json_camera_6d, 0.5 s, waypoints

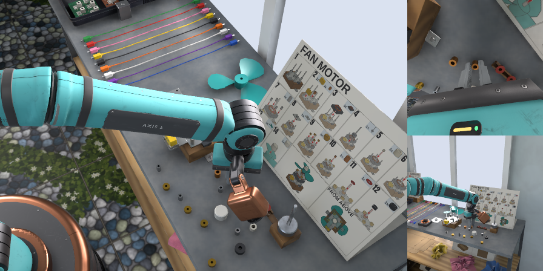R 77 108 1034, 0 58 81, 99 9 -6, 17. Camera 926, 0 -58 -81
{"arm": {"position": [0.077, 0.108, 1.034], "rotation": [0.106, -0.808, 0.580, 0.994, 0.087, -0.059], "gripper": 0.017}}

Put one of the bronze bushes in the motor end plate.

{"arm": {"position": [0.075, 0.097, 1.024], "rotation": [0.098, -0.806, 0.583, 0.995, 0.077, -0.060], "gripper": 0.000}}
